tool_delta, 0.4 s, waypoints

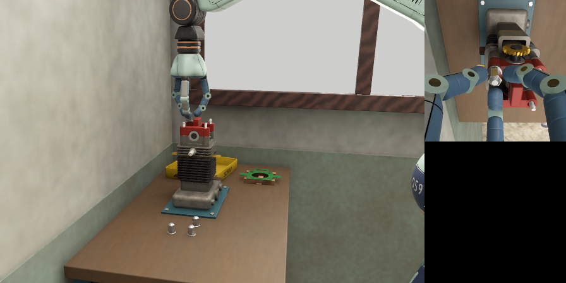R -58 174 996, 1 100 1, 76 0 -65, 20, tips 0 -18 147, 16 9 147, -15 9 146. Base. Camera 411, 0 25 97, 100 -1 0

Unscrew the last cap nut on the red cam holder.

R500500494499500598501t500500500i500501500m500500500 B500500500
